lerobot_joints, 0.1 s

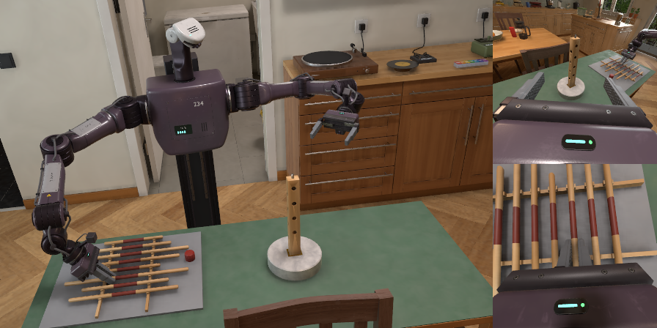R joints 83 53 -99 58 -66 40 -165, 567 -329 787, 5 60 -80, 100 -10 -1, 10. L joints 109 120 -93 111 -41 49 -112, 430 427 1080, 70 -68 -23, -69 -72 0, 110. Torso joints 630. Base. Camera 1688 -64 1732, -87 14 -48, 20 98 -7
{"right_j1.pos": 82.8, "right_j2.pos": 52.8, "right_j3.pos": -99.3, "right_j4.pos": 57.8, "right_j5.pos": -66.2, "right_j6.pos": 40.2, "right_j7.pos": -165.1, "right_grip.pos": 9, "left_j1.pos": 108.6, "left_j2.pos": 119.9, "left_j3.pos": -93.1, "left_j4.pos": 110.8, "left_j5.pos": -40.6, "left_j6.pos": 48.8, "left_j7.pos": -111.9, "left_grip.pos": 100, "t1.pos": 629.7, "forward.pos": 0.0, "left.pos": 0.0, "turn_left.pos": 0.0}

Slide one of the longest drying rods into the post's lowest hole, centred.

{"right_j1.pos": 83.0, "right_j2.pos": 52.9, "right_j3.pos": -99.3, "right_j4.pos": 57.9, "right_j5.pos": -66.3, "right_j6.pos": 40.2, "right_j7.pos": -165.1, "right_grip.pos": 0, "left_j1.pos": 108.6, "left_j2.pos": 119.9, "left_j3.pos": -93.1, "left_j4.pos": 110.8, "left_j5.pos": -40.6, "left_j6.pos": 48.8, "left_j7.pos": -111.9, "left_grip.pos": 100, "t1.pos": 629.8, "forward.pos": 0.0, "left.pos": 0.0, "turn_left.pos": 0.0}
